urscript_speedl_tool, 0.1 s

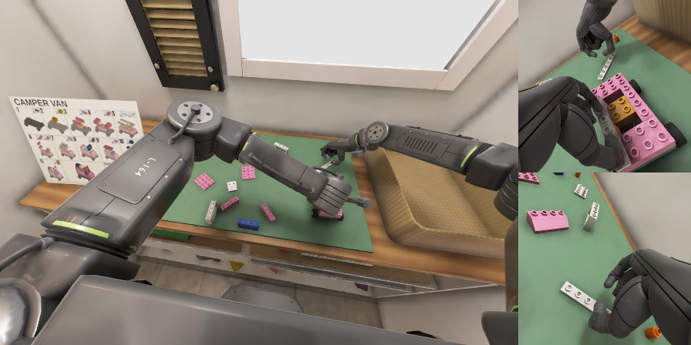R 266 493 449, -11 99 -8, -59 0 81, 10, tips 14 24 90, 14 56 92, 5 36 63, -8 34 56, -18 32 50. L 199 471 274, 20 98 -3, -12 0 -99, 22, tips 14 -15 90, 14 -62 91, 5 -37 62, -8 -33 55, -18 -32 50. Base. Head 8 51. Camera 541, 0 78 62, 100 0 0

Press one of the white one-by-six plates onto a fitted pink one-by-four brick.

speedl(in_tool([0.000, 0.000, 0.000, 0.00, 0.00, 0.00]), a=5) # right
rq_move(223) # right
set_thumb([0.000, 0.000, 0.000]) # right
set_index([0.000, 0.000, 0.000]) # right
set_middle([0.000, 0.000, 0.000]) # right
set_ring([0.000, 0.000, 0.000]) # right
set_little([0.000, 0.000, 0.000]) # right
speedl(in_tool([-0.007, 0.003, 0.021, 0.00, 0.00, 0.00]), a=5) # left
rq_move(182) # left
set_thumb([0.000, 0.000, 0.000]) # left
set_index([0.000, 0.000, 0.000]) # left
set_middle([0.000, 0.000, 0.000]) # left
set_ring([0.000, 0.000, 0.000]) # left
set_little([0.000, 0.000, 0.000]) # left
set_base([0.000, 0.000, 0.00])
set_head([0.00, 0.00])
